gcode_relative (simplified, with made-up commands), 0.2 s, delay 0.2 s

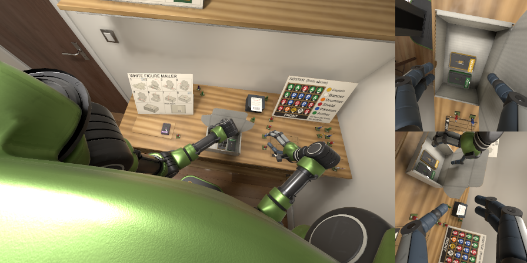R 459 -222 295, 51 66 -56, 39 40 83, 50, tips 0 -34 146, 12 33 146, -12 33 147. L 458 3 123, -10 -5 -99, 95 28 -11, 100, tips 0 59 145, 12 -58 146, -12 -58 147. Base. Head 22 67. Camera 87 20 999, 36 15 -92, 37 -93 0

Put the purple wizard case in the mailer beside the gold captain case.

T1 G91 G1 X-0.1 Y0.4 Z0.1 A0.0 B0.0 C0.0 S50.1
T2 G91 G1 X-5.8 Y41.5 Z-0.2 A-3.8 B2.7 C19.4 S101.3
